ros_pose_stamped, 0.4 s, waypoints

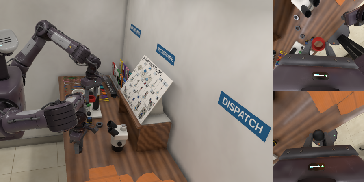R 384 -129 112, 0 1 -100, -49 -87 -1, 39. L 469 47 307, 0 1 -100, -86 -51 0, 46. Base. Camera 282 -1078 942, 33 83 -45, 94 -31 11
right_pose: {position: {x: 0.3836, y: -0.1292, z: 0.1124}, orientation: {x: -0.967, y: 0.253, z: 0.001, w: 0.003}}
right_gripper: {position: 0.0386}
left_pose: {position: {x: 0.4687, y: 0.0471, z: 0.3074}, orientation: {x: -0.868, y: 0.496, z: 0.004, w: 0.002}}
left_gripper: {position: 0.0465}
base: {forward: 0.0000, left: 0.0000, turn_left: 0.000}

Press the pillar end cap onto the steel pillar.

right_pose: {position: {x: 0.3837, y: -0.1285, z: 0.1120}, orientation: {x: -0.967, y: 0.253, z: 0.002, w: 0.003}}
right_gripper: {position: 0.0236}
left_pose: {position: {x: 0.4690, y: 0.0481, z: 0.3076}, orientation: {x: -0.868, y: 0.496, z: 0.004, w: 0.001}}
left_gripper: {position: 0.0314}
base: {forward: 0.0136, left: 0.0498, turn_left: 0.000}
